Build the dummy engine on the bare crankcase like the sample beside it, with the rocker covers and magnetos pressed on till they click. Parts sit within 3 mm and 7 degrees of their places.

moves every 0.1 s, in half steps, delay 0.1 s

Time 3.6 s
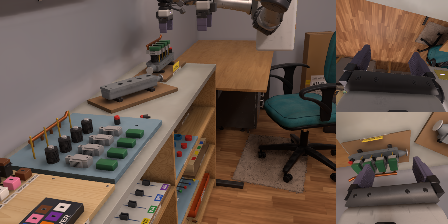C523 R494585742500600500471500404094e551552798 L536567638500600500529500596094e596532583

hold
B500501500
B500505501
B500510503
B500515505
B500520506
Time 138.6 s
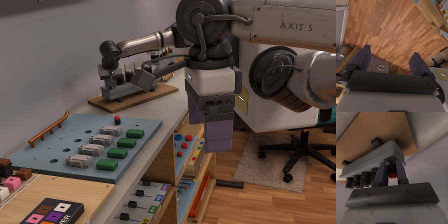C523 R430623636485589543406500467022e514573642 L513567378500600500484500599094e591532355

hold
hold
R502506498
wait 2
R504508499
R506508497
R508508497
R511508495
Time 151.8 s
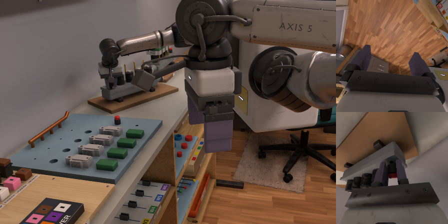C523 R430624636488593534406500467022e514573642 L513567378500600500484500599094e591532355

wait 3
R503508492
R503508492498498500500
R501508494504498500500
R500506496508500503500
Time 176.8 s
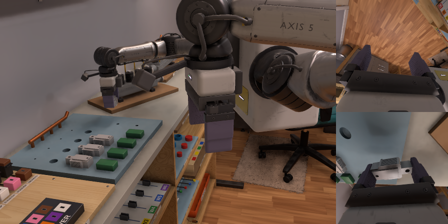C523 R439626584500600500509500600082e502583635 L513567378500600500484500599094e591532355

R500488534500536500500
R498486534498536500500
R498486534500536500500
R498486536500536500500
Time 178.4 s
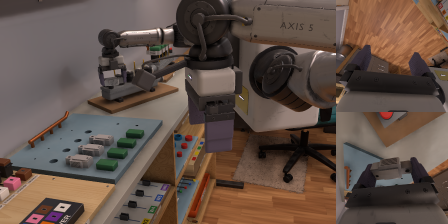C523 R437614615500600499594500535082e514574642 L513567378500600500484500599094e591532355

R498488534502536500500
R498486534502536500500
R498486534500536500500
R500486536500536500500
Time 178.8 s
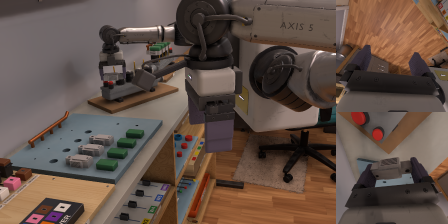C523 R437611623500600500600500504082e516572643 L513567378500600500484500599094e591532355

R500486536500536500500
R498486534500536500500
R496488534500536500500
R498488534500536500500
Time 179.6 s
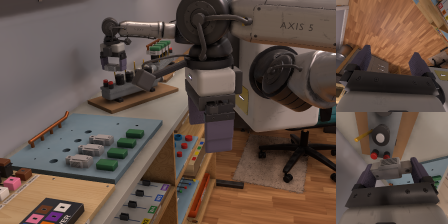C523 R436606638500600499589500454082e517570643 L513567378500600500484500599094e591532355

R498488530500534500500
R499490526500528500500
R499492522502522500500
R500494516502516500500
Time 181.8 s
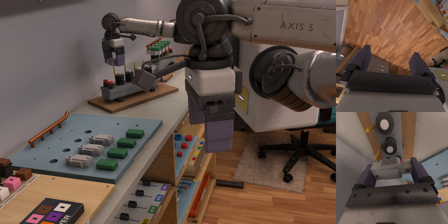C523 R435602647499600500568500426082e516570643 L513567378500600500484500599094e591532355

R505506509
R503506508
R503506508
R503506508
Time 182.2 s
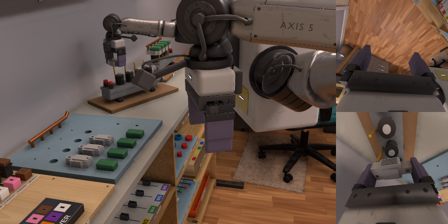C523 R436604649499600500568500426082e517570643 L513567378500600500484500599094e591532355

R505506509
R503506508
R503506506
R502508502
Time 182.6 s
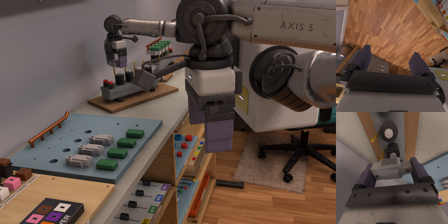C523 R437605651499600500568500426082e518570644 L513567378500600500484500599094e591532355

R500510500
R500510500
R502510500
R502510498
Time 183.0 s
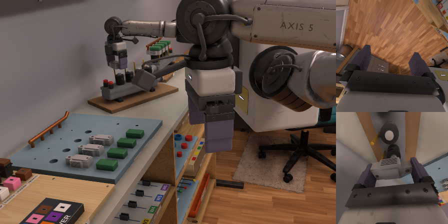C523 R437607651500600500568500426082e519570644 L513567378500600500484500599094e591532355

R502510496
R502510498
R504510499
R504508499
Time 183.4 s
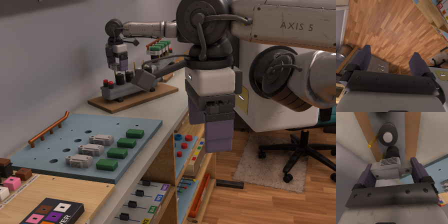C523 R438610651500600500568500426082e519569644 L513567378500600500484500599094e591532355

R504508499
R502510498
R502510498
R502510498
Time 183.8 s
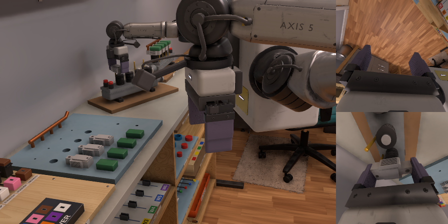C523 R439612651499600500568500426082e520569644 L513567378500600500484500599094e591532355

R500510500
R500510500
R500510500
R500510500
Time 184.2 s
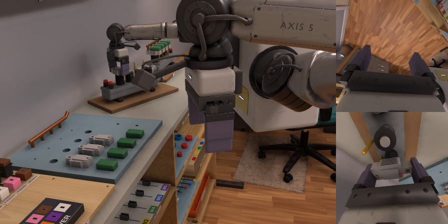C523 R439614650500600500568500426082e521569644 L513567378500600500484500599094e591532355

R500508500
R500504500
hold
hold
R500502500500500500512
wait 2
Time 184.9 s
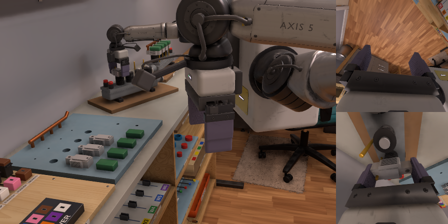C523 R439616650500600500568500426082e521569644 L513567378500600500484500599094e591532355

hold
R500502500
hold
R500494500
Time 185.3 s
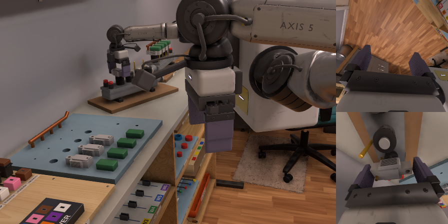C523 R439616650500600500568500426094e521569644 L513567378500600500484500599094e591532355

R500480500
R500468500500498500500
R500462500500492500500
R500462498500482500500
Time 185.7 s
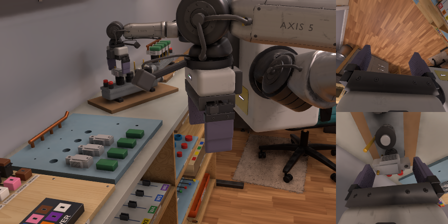C523 R439611650500600500569500427094e521569644 L513567378500600500484500599094e591532355

R499464496500472500500
R498472486500468500500
R499484474500466500500
R499494462500464500500
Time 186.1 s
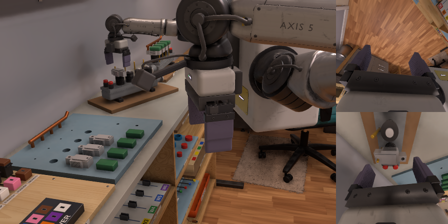C523 R439604648499600500582500443094e520568644 L513567378500600500484500599094e591532355

R497498457500462500500
R498502455500462498500
R500506456500462498500
R500508456500464500500
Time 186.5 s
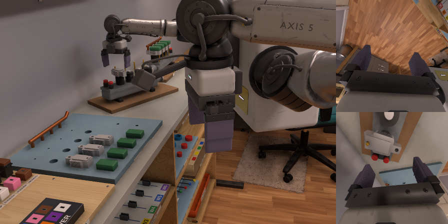C523 R439604639500600500595500469094e519569644 L513567378500600500484500599094e591532355

R498510455498464500500
R498512455498464500500
R497512457500464500500
R499510458500464500500
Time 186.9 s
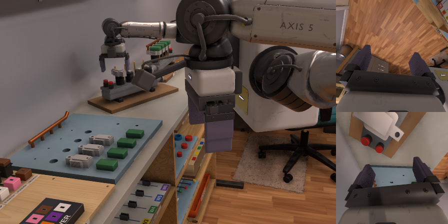C523 R438606629500600500600500497094e518570644 L513567378500600500484500599094e591532355

R499510458500462500500
R497512457500462500500e490502499
R498512455500464500500
R498510455500464500500
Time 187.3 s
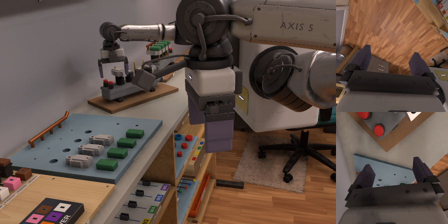C523 R438609619500600500597500525094e516571643 L513567378500600500484500599094e591532355

R499512458500464500500
R499512458500464500500
R499512458498464500500
R498510455498462500500
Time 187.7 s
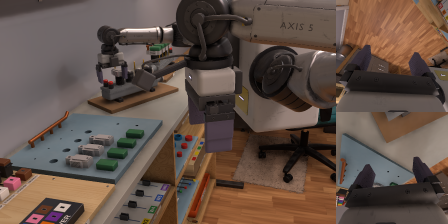C523 R438611610500600500586500551094e513573642 L513567378500600500484500599094e591532355

R498510455500462500500
R497512457500464500500
R499512458500464500500
R499512458500464500500
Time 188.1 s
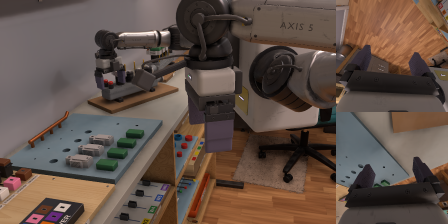C523 R437614600500600500568500573094e509576640 L513567378500600500484500599094e591532355

R497512457500464500500
R498510455500462500500
R498510455500464500500
R499512458500464500500
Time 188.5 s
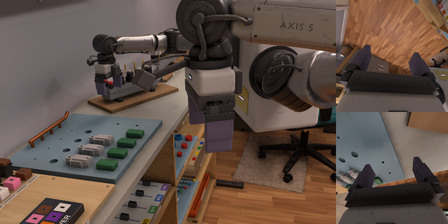C523 R437616591500600500545500589094e504580637 L513567378500600500484500599094e591532355

R499512458500464500500
R497510457500464500500
R498510455500462500500
R500512456500462500500
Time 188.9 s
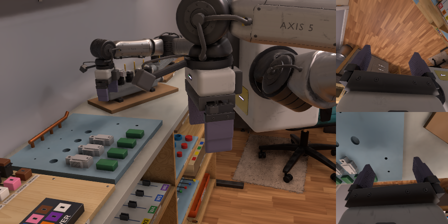C523 R437619581500600500518500598094e499583634 L513567378500600500484500599094e591532355

R499512458500464500500
R497510457500464500500
R497510457500464500500
R498512455500464500500
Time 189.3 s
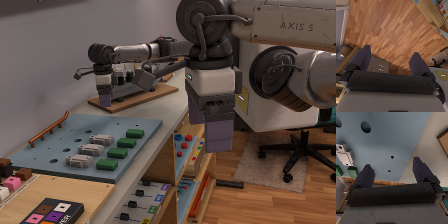C523 R436621571500600501490499599094e494587629 L513567378500600500484500599094e591532355

R500512456500464500500
R499512458500462500500
R497512457500462500500
R498512455498464500500
